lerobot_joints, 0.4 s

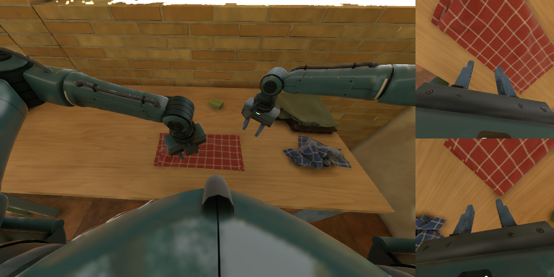R joints 99 35 -111 94 95 -69 -89, 499 -151 96, 6 6 -100, 55 83 8, 45. L joints 97 30 -107 122 77 -77 122, 377 83 96, 18 2 -98, 47 -88 7, 44. Torso joints 375. Base. Head 3 50. Camera 106 4 499, 64 3 -76, 5 -100 0
{"right_j1.pos": 99.2, "right_j2.pos": 35.3, "right_j3.pos": -111.1, "right_j4.pos": 94.3, "right_j5.pos": 95.5, "right_j6.pos": -69.2, "right_j7.pos": -89.3, "right_grip.pos": 41, "left_j1.pos": 96.8, "left_j2.pos": 30.4, "left_j3.pos": -107.2, "left_j4.pos": 122.2, "left_j5.pos": 77.1, "left_j6.pos": -77.0, "left_j7.pos": 122.3, "left_grip.pos": 40, "t1.pos": 375.3, "forward.pos": 0.0, "left.pos": 0.0, "turn_left.pos": 0.0, "pan.pos": 2.9, "tilt.pos": 49.9}

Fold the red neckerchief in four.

{"right_j1.pos": 97.3, "right_j2.pos": 30.0, "right_j3.pos": -109.8, "right_j4.pos": 83.7, "right_j5.pos": 101.6, "right_j6.pos": -74.4, "right_j7.pos": -110.5, "right_grip.pos": 41, "left_j1.pos": 97.0, "left_j2.pos": 15.2, "left_j3.pos": -106.0, "left_j4.pos": 112.2, "left_j5.pos": 81.9, "left_j6.pos": -77.4, "left_j7.pos": 114.9, "left_grip.pos": 40, "t1.pos": 373.2, "forward.pos": 0.0, "left.pos": 0.0, "turn_left.pos": 0.0, "pan.pos": 2.9, "tilt.pos": 49.9}
